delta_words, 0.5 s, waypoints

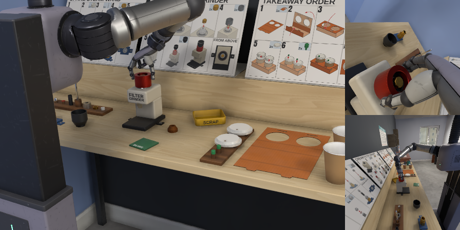R -127 429 1561, 0 100 0, -97 0 25, 59, tips 14 2 105, 19 73 105, 5 73 105, -8 36 47. Base. Camera 603, -2 35 94, 100 5 0

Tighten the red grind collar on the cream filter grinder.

R right 2 away 2 cw 1 open 11t498497499i500508500m500508499r500498508 B500501500
